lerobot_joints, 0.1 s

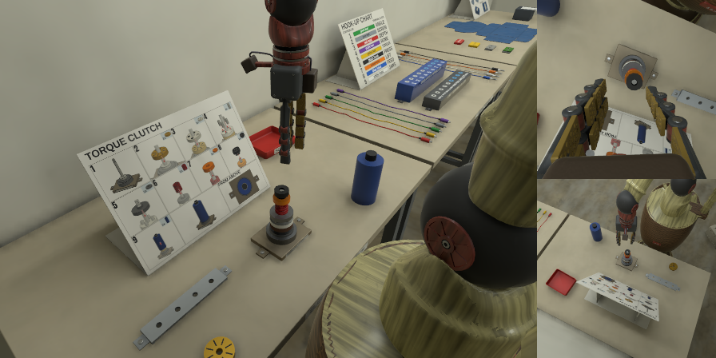R joints 22 -8 28 115 0 44 135, 409 -154 258, -1 0 -100, -39 92 0, 52. Torso joints 255. Base. Camera 31 339 638, 53 -60 -60, -76 -65 -2
{"j1.pos": 22.0, "j2.pos": -7.6, "j3.pos": 28.1, "j4.pos": 115.1, "j5.pos": -0.5, "j6.pos": 44.5, "j7.pos": 135.5, "grip.pos": 40, "t1.pos": 255.0, "forward.pos": 0.0, "left.pos": 0.0, "turn_left.pos": 0.0}

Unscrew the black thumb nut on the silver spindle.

{"j1.pos": 20.3, "j2.pos": -6.2, "j3.pos": 30.3, "j4.pos": 115.6, "j5.pos": 0.2, "j6.pos": 40.2, "j7.pos": 152.2, "grip.pos": 40, "t1.pos": 255.0, "forward.pos": 0.2, "left.pos": -0.1, "turn_left.pos": 0.0}
